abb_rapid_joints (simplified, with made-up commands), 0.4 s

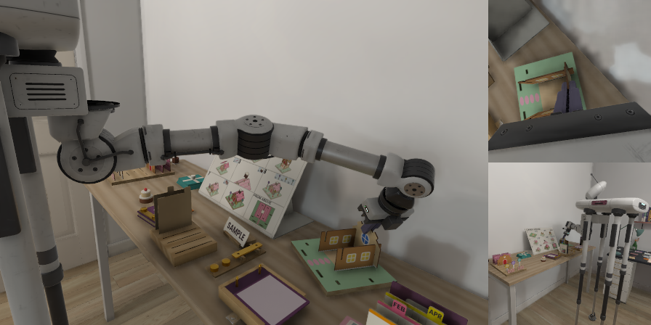R joints 11 97 111 47 98 99 54, 861 -256 921, 18 51 -84, 95 -32 1, 2. Torso joints 648. Base. Camera 210 -676 1301, 50 82 -29, 86 -51 4
MoveAbsJ [10.6,96.7,110.5,46.9,97.7,99.2,54.0], v10, fine, tool0;
g_MoveTo 2.1;
Set_torso [648.3];
Set_base [0.0,0.0,0.0];

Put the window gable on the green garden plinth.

MoveAbsJ [10.5,95.7,110.6,46.3,97.6,98.0,54.2], v30, fine, tool0;
g_MoveTo 0.3;
Set_base [0.0,0.1,0.0];
